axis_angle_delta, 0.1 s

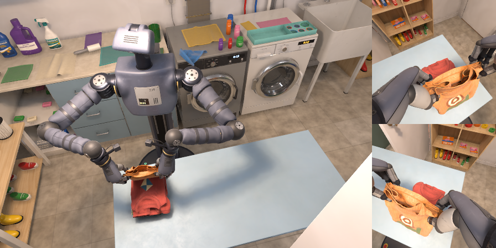R 459 -102 219, -45 37 -81, 89 16 -42, 2, tips 17 38 124, 20 56 126, 5 54 125, -13 47 122, -28 49 109. L 447 30 219, -37 -45 -81, -91 -2 42, 2, tips 15 -39 123, 23 -56 126, 3 -56 126, -12 -50 122, -28 -88 110. Base. Camera 1072 203 1237, -66 -2 -75, 4 100 -6

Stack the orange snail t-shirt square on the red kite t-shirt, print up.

right position: 1.3 0.1 -0.9; rotation: -0.04 1.00 0.00 3.2; gripper: 0.0; thumb: 0.3 2.8 -1.4; index: 0.0 -2.0 -0.9; middle: 0.0 -0.9 -0.4; ring: 0.0 0.1 0.0; little: 0.0 0.0 0.0
left position: 1.2 0.1 -0.9; rotation: -0.04 1.00 0.00 3.2; gripper: 0.0; thumb: 0.3 -2.6 -1.2; index: -0.3 1.7 -0.7; middle: 0.1 1.0 -0.5; ring: 0.0 0.0 0.0; little: 0.0 -0.1 0.0
base: 0.0 0.0 0.0
